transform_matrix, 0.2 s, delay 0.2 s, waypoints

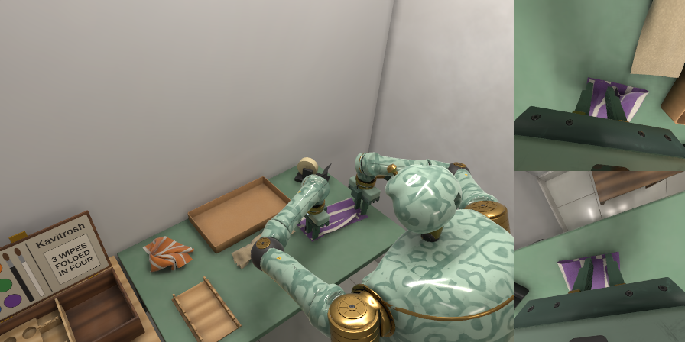R 512 -240 16, 0 1 -100, -100 9 0, 24. L 531 -24 16, 0 -1 -100, 100 -9 0, 24. Base. Camera -165 651 1087, 64 -43 -64, -58 -82 -4
right matrix: -0.087 -0.996 0.004 0.512 -0.996 0.087 0.006 -0.240 -0.006 -0.003 -1.000 0.016; gripper: 0.024
left matrix: 0.085 0.996 0.003 0.531 0.996 -0.085 -0.011 -0.024 -0.010 0.003 -1.000 0.016; gripper: 0.024
base: 0.000 0.000 0.000

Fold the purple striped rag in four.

right matrix: -0.087 -0.996 0.001 0.512 -0.996 0.087 0.010 -0.240 -0.010 0.000 -1.000 0.021
left matrix: 0.080 0.997 0.002 0.530 0.997 -0.080 -0.011 -0.024 -0.011 0.003 -1.000 0.021
